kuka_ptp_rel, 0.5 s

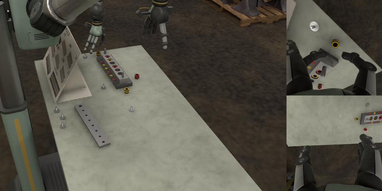R joints -36 138 48 111 -76 35 59, 487 -272 417, 0 0 -100, 0 100 0, 126, tips 0 -75 145, 23 74 147, 0 74 147, -23 74 147. L joints 87 63 -119 108 -60 -10 -13, 428 366 66, 0 0 -100, 82 57 0, 36, tips 0 28 129, 23 -100 132, 0 -26 131, -23 -100 131. Torso joints 881. Base. Camera -77 -1306 1008, 36 71 -60, 91 -41 6

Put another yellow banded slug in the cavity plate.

R: PTP_REL {A1 0.05, A2 -0.01, A3 0.06, A4 0.11, A5 -0.01, A6 0.00, A7 0.11}
L: PTP_REL {A1 -1.76, A2 -0.39, A3 -0.19, A4 -2.09, A5 1.88, A6 0.02, A7 -0.51}
L: GRIP(36.1)
L: SET_ring({ring_x 0.0, ring_y -1.1, ring_z -0.5})
